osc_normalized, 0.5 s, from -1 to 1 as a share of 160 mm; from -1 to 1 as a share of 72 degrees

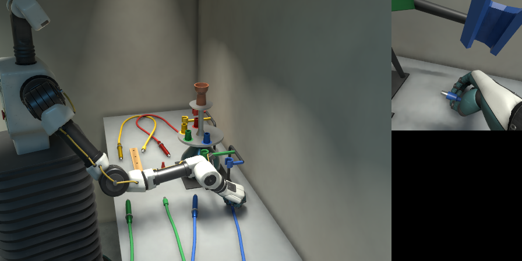R 599 -419 18, 18 31 -93, 87 -50 0, 13, tips 15 31 124, 24 59 125, 6 59 125, -10 41 63, -21 39 57. Base. Camera -134 -1400 922, 45 78 -44, 87 -50 1

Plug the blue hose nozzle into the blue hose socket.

[-0.166, -0.081, 0.002, -0.001, -0.003, 0.100, 1.00, -0.003, -0.024, 0.006, 0.003, 0.001, -0.001, -0.002, 0.001, 0.001, 0.001, 0.000, -0.030, 0.005, 0.008, -0.014, 0.000, 0.000, 0.000]
